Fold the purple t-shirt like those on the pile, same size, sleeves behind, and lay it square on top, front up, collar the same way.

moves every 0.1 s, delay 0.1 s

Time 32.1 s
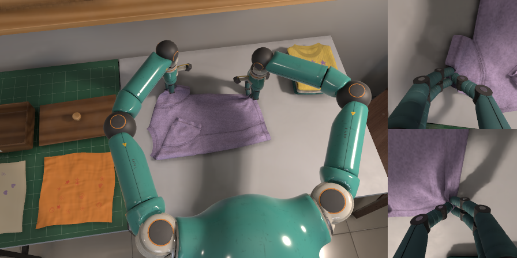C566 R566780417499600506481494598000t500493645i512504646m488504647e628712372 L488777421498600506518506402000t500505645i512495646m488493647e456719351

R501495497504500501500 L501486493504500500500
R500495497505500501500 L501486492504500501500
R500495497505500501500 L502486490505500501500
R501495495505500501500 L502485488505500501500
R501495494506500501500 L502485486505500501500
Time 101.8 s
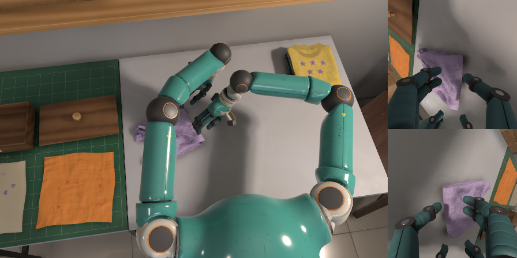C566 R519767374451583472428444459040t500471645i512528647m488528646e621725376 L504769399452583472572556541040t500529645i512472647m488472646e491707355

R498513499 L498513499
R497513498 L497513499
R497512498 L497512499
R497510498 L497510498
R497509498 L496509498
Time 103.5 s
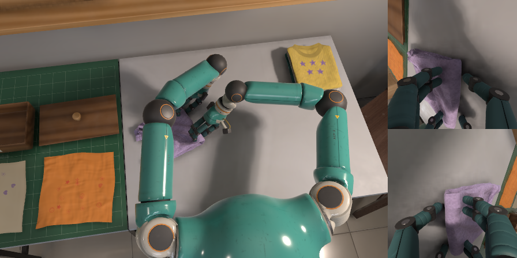C566 R515778371450582472429443459034t500474645i512525647m488525646e618730376 L500779397451582471571557541034t500526645i512475647m488475647e486710356

R499502499t500504500i500495500m500495500 L499502499t500495500i500506500m500506500
Rt500504500i500495500m500495500 L499502500t500495500i500506500m500505500
R499501499t500504500i500495500m500495500 L499502500t500495500i500506500m500506500
R499501500t500504500i500495500m500495500 Lt500495500i500506500m500506500
R499501500t500504500i500495500m500495500 L499501499t500495500i500506500m500506500
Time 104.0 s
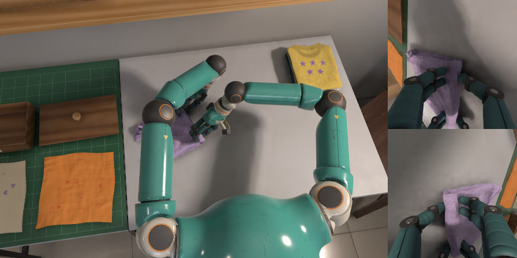C566 R515779371450582472429443459021t500480645i512518647m488518646e618731376 L500780396451582471571557541019t500519645i512484647m488483647e485710356

R499501500t500504500i500495500m500495500 L499502499t500495500i500506499m500506499
R499502499t500504500i500495500m500495500 Lt500495500i500506499m500506499
R499502499t500504501i500495500m500495500 L499502500t500495500i500506500m500506500
Rt500504501i500494500m500495500 L499502500t500495500i500506500m500505500
R499501500t500505500i500494500m500494500 L499502499t500494500i500506500m500506500
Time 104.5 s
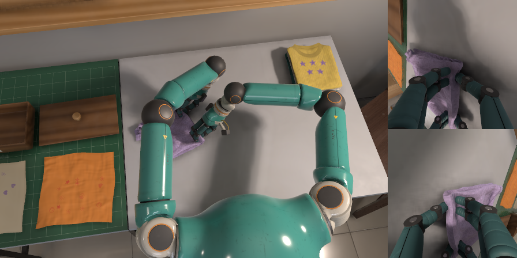C566 R514779371450582472429443459010t500485646i512512647m488512647e617731376 L499781396451582471571557541007t500513646i512489648m488489647e485711356

R499502500t500506499i500493499m500494499 L499502499t500496499i500508499m500507499
Rt500507499i500492499m500493499 Lt500499499i500509498m500508499
Rt500502499i500491498m500492499 L500502500t500493497i500507497m500507497
Ri500496498m500495499 Lt500480491i500516492m500516492
Rt500513494i500487494m500489495 Lt500469482i500525486m500524486
Rt500526487i500479489m500480489 Lt500465478i500529483m500529484
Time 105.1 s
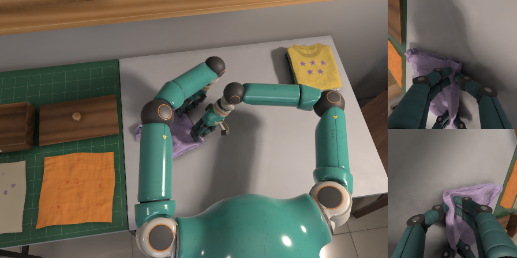C566 R514780371450582472429443459002t500488646i512508648m488508647e617731376 L499781396451582471571557541002t500511646i512492648m488491648e484711356

Rt500535478i500471483m500473483 Lm500528484
Rm500473484
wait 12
R499497500 L500498500
R499494499 L499495500
R498491499501500499500 L499492500501500499500
R498489499501500498500 L499489499
R498488499501500498500 L499487499501500498500
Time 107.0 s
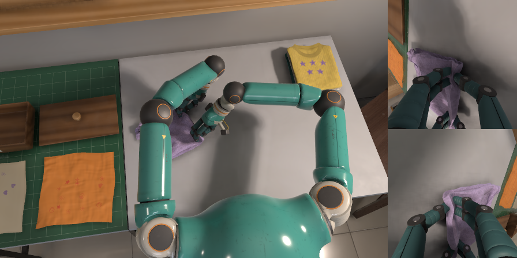C566 R513777371451583472428444459002t500488646i512508647m488508647e616729377 L499778396451583472572556541002t500511646i512492648m488491648e483708355

R499488499i500472484 L498487499501500498500
R498486499501500498500 L498486499501501498500
R498485499501500498500 L498485499502501498500
R496483498502500497500 L497484498502500497500
R496483498502500497500 L496483498502500497500
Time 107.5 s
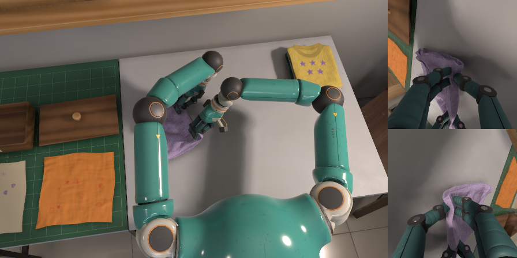C566 R512770370454585474426447458002t500488646i512507647m488508647e613724377 L498771395454585475574552542002t500511646i512492648m488491648e478702353

R495482498503500496500 L496482498502500496500
R496482497503500494500e486479500 L496481497503500494500
R494481497503500493500e485476499 L494481497503500494500
R493480497504500494500e483478499 L493480497503500494500
R493480496504500493500 L493480496504500493500e480483488
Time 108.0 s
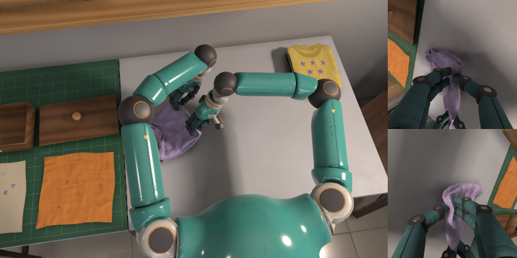C566 R510760369463590478422457455002t500488646i512507647m488507647e605713377 L495761394462590479578543545002t500511646i512492648m488491648e469695349

R493479496504501493500 L493479496504500493500e480483487
R492478495504500493500 L493478496504500493500
R492481496504500493500 L492481495503500493500
R492479496504500494500 L492479496504500493500
R492480495504500493500 L492480495504500494500
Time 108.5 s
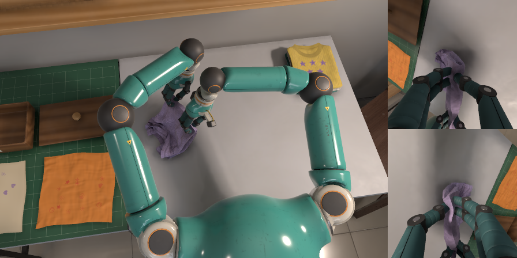C566 R506749366474596486417470453002t500488646i512507647m488507647e594702374 L491750392475596486583529547002t500511646i512493648m488492648e458688342

R491480495504500493500 L492480495504500494500
R491480495504500494500 L491480495503500493500
R491480495503500494500 L491480495503500493500
R491481495503500494500 L491481495503499494500
R492482495504500494500 L492482495503499495500
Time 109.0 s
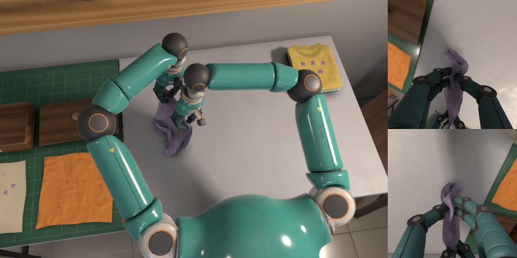C566 R502738364486599492414484451002t500488646i512507647m488507647e582694369 L487739389487599492586516549002t500511646i512493647m488492647e448684334

R493482496504500494500 L493482496503500495500
R495482497503500494500 L495482497503500495500
R498483499503500495500 L497483498503500495500
R500484500503499496500 L499484499503499495500
R501485500502498496500 L499485500503498496500e497494493
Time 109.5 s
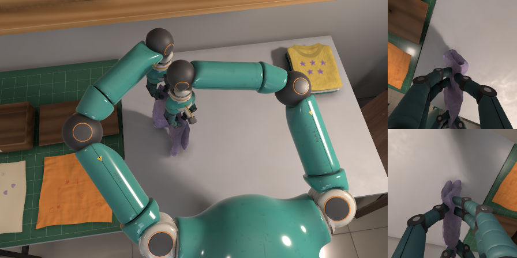C566 R499728363496600498413495450002t500488646i512507647m488507647e574687363 L485730388496600498587505550001t500511646i512493647m488492647e443682329

R501486500502498496500 L499486500502498497500e499493494
R501487501502498497500 L500487500502498497500
R501488501502498497500 L501488500502498497500
R502489501 L501490500501498497500
R502490501501499498500 L501491501501499498500
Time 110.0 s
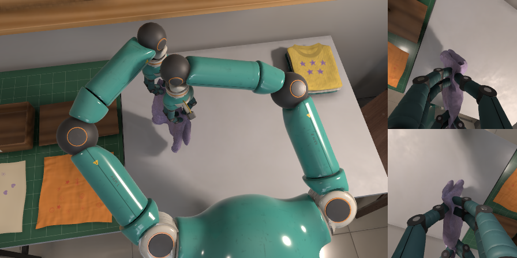C566 R500721363502600501415502447002t500488646i512507647m488507646e571684360 L485723388502600502585497553001t500511646i512493647m488492647e442680327

R502492502501499498500 L501492501501499498500
R501496501
L500492502
hold
L500500501500500500500
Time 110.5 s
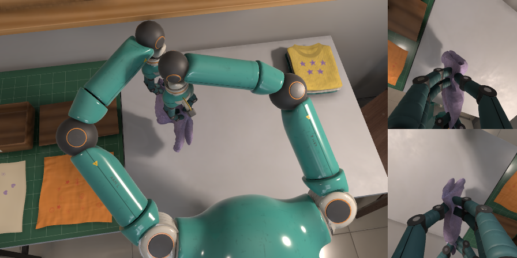C566 R501718363504600502416504446002t500488646i512507647m488507646e570683359 L485722387503600501584497554001t500511646i512493647m488492647e442680327

hold
hold
hold
hold
hold
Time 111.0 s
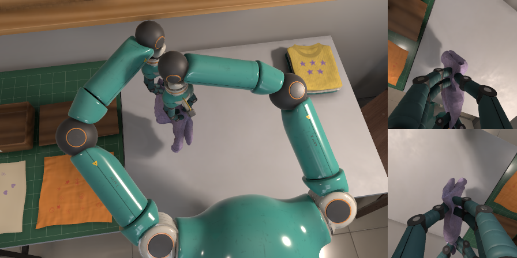C566 R501718363504600502416505446002t500488646i512507647m488507646e570683359 L485722387503600501584497554001t500511646i512493647m488492647e442680327

hold
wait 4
R502500501501499498500 L501501500501498498500
R504501500503497496500 L502501498503497496500
R505502498504496495500 L502501496504496495500
R506502497504495495500 L503500495504496495500
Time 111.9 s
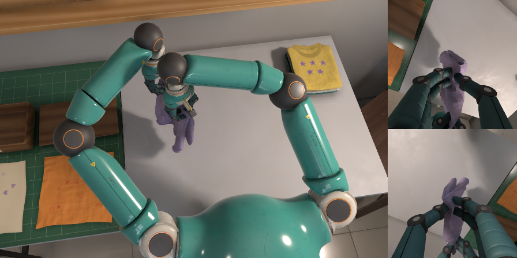C566 R502719363508599506418510443002t500488646i512507647m488507646e569682358 L486722387508600505582491557001t500511646i512493647m488492647e439681325

R507501498505495494500 L503501496505495494500
R507501499505495494500 L503502496505494493500
R507501498505495494500 L503501496505494493500
R508501499506494493500 L504500496506494493500
R510501500506493494500 L505499496506493494500e487508490
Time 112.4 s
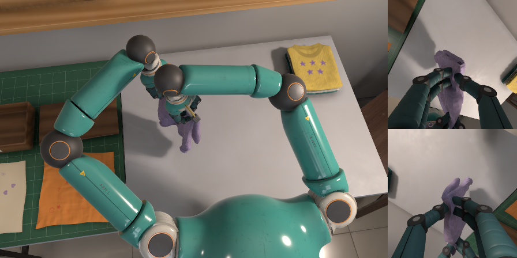C566 R506720362518597516426525437001t500488646i512506647m488506646e568680357 L488723385518597516574476563001t500511646i512493647m488492647e432683318

R510500501505492495500 L505499496505493495500e490508493
R511499503505492495500 L506499497505492495500
R512499504506492495500 L506498498506492495500
R513499505506492495500e510489497 L506497499506491495500
R513499506506491495500e512484494 L507498500506491495500
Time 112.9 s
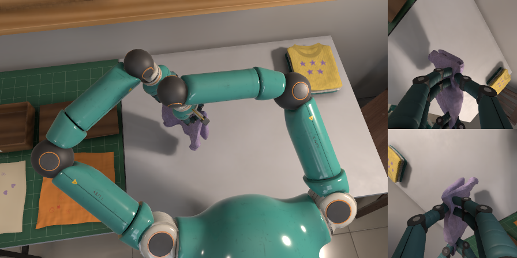C566 R513720364524592530439538430001t500488646i512506647m488506646e572678356 L491722383524593529561463570001t500511646i512494647m488492647e427685314

R513498507506491494500e511488496 L507499500506491495500
R513498508506491494500e510493499 L507499500506490494500
R512498508506490495500 L506498501507490495500e495504495
R511498509507490496500m500475486 L506497502507490496500e495506498
R511498510507491496500 L506498502506491496500
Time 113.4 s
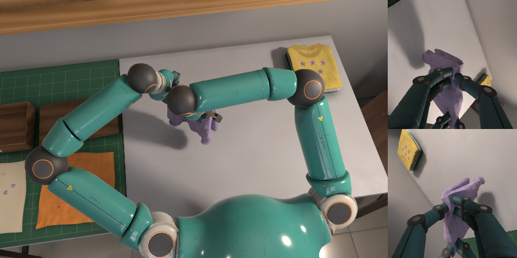C566 R520719369525586545456552426001t500488646i512506646m488506646e578673356 L495721384526586544544449574001t500511646i512494647m488493647e425686311

R511498511506491497500 L506498503506491497500
R510498511506491498500 L506497503507490498500
R510498512506491498500 L507497504507490498500
R510498513506490498500 L507497504506491498500
R510498514507490497500 L506497505506491498500
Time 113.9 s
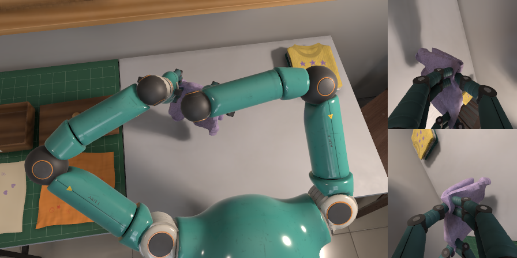C566 R525718376520579559472562427001t500488646i512506646m488506646e586672358 L499719386520579558528438573001t500511646i512494647m488493647e425685311

R510497514507490497500 L506497505507490497500e503503508
R509497514506491498500 L506498505507490497500
R508497515506491498500 L505498506506490498500
R508498515506491498500 L505498506506490498500
R507498514506491498500 L505498506506491498500
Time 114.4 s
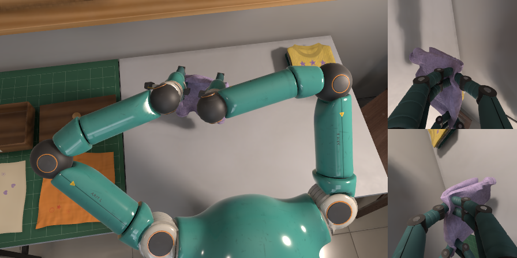C566 R530716384512570570488571431001t500488646i512506646m488506646e596673360 L501717390512570570512429569000t500511646i512494647m488493647e428685315

R506497514506492499500 L505498506505493499500
R506497513505494500500 L504497506505494500500
R506498512504494500500e515507505 L504497506505494500500
R505499512504494500500 L505497507504494500500
R505498512504495500500 L505497507504494500500
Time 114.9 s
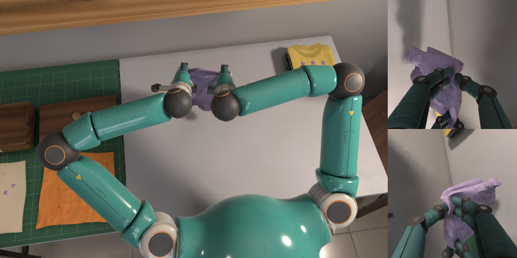C566 R533715391503563577497577437000t500488646i512506646m488506646e604675362 L504716393504563577503423563000t500511646i512495647m488493647e433683320

R505498512504495500500 L504497506504494500500i500526485
R505498512504495500500 L503498506504495500500
R504498512504495500500 L504498506504495500500
R504498511503495500500 L504499506504495500500
R503499510503496500500 L504499506503495500500
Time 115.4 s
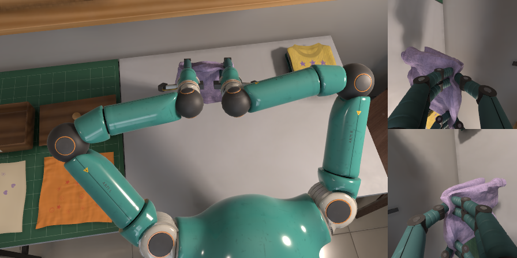C566 R535714398496558581503582442000t500488646i512505646m488506646e611678362 L506715397496557582497418557000t500511646i512495647m488493647e438681324

R504498510503496500500 L503498506503496501500
R503499510503496500500 L503498505503496500500
R503498509503496500500 L502498505503496500500
R502499508503496500500 L502499504503496500500
R503499508502497500500 L502499504503497500500e508496503
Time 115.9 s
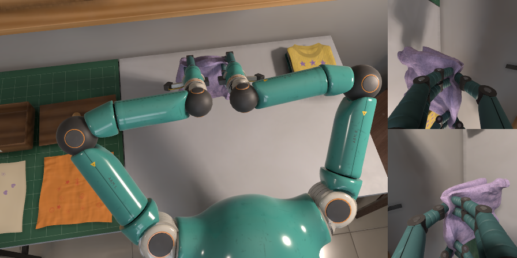C566 R536713403489553584507585447000t500488646i512505646m488505646e616680363 L507714400489553584493415553000t500511646i512495647m488493647e442680328

R502499508502497500500 L502499504502497500500
R502499507502497500500 L502499503502497500500
R502499506502498501500 L502499503502497500500
R502499505502498501500 L502499503
R500499503 L501500502501499500500
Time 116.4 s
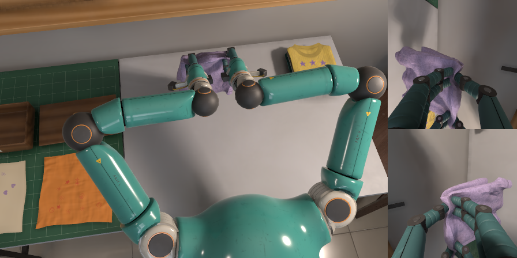C566 R537712407485550585508586450000t500488646i512505646m488505646e620682363 L509713402485550585491414549000t500511646i512495647m488493647e446679329

hold
hold
hold
R501500500
hold
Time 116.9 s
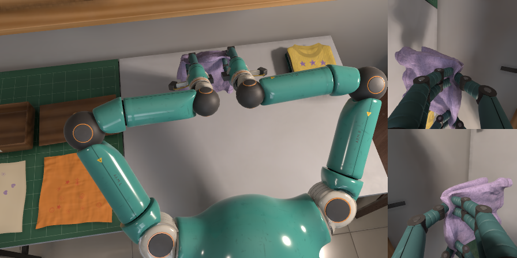C566 R537712407485550585509587451000t500488646i512505646m488505646e620682363 L509713402485550585491413549000t500511646i512495647m488493647e446679330

hold
hold
hold
hold
hold
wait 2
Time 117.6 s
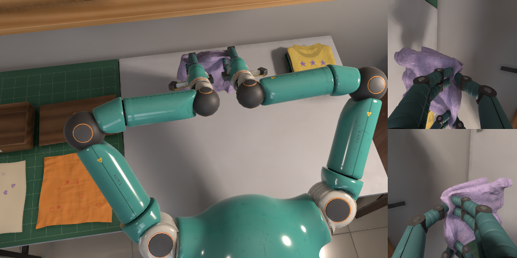C566 R537712407485550585509587451000t500488646i512505646m488505646e621682363 L509713402485550585491413549000t500511646i512495647m488493647e446679330

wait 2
B499498500
B499495500
B499490499
B499486498
B498481497
B497477497
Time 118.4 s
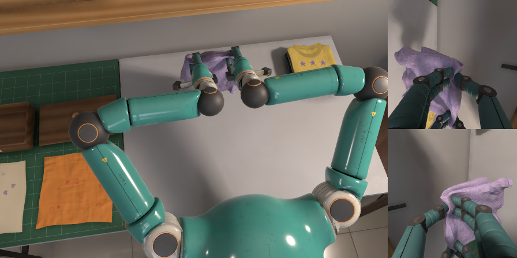C566 R542712407485550585508587451000t500488646i512505646m488505646e627682363 L514713402485550586491413549000t500511646i512495647m488493647e452679330

B497473497
B497470496
B497468496
B496466496
B496464495
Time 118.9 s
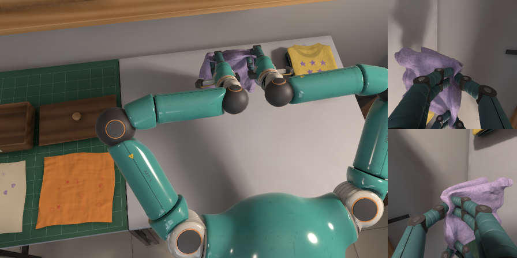C566 R560712408486550585508587450000t500488646i512505646m488505646e645682363 L532713404486550586492413549000t500511646i512495647m488493647e470679333

L500499499 B496463495
B496463495
B496463495
B496463495
B496465496
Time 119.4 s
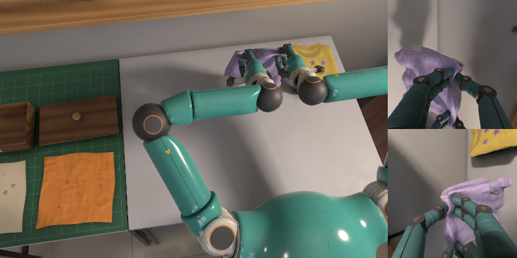C566 R583712409488550586507587450000t500488646i512505646m488505646e667682363 L554713405488550586493413549000t500511646i512495647m488493647e492679336

B496467496
B497469496
B497472496
B497475497
B498479497
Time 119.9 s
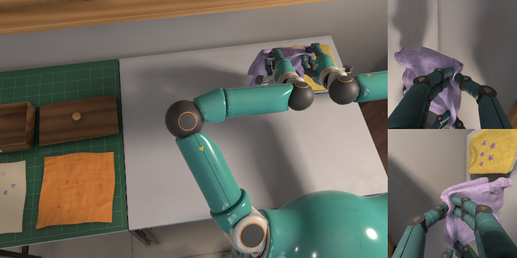C566 R603712410489550586506587450000t500488646i512505646m488505646e685682362 L574713406489550586494413549000t500511646i512495647m488493647e509679338

B498484498
B499488499
B499493499
hold
B500499500
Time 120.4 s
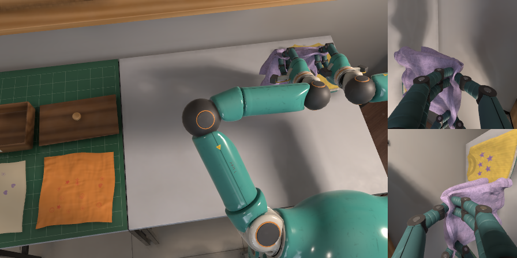C566 R611712410490550586506587450000t500488646i512505646m488505646e691682362 L582713407490550586494413549000t500511646i512495647m488493647e515679338

hold
B500498500
B500496499
B499495499
B499495499
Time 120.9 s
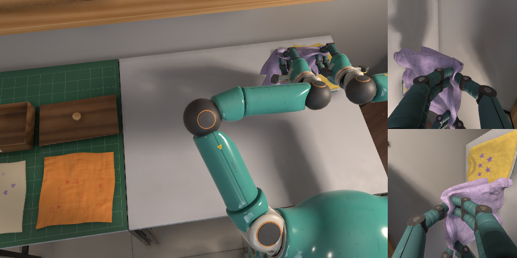C566 R611712410490550586506587450000t500488646i512505646m488505646e693682362 L583713407490550586494413549000t500511646i512495647m488493647e516679338

B499494499
B500493499
B500493500
B499492499
B499491499
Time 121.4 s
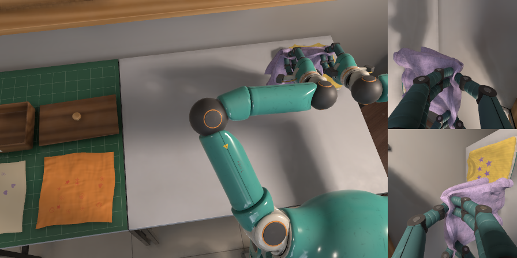C566 R615712411490550586506587450000t500488646i512505646m488505646e696682362 L587713407490550586494413549000t500511646i512495647m488493647e520679339

B499491499
B499491499
B499490499
B499489499
B499489498
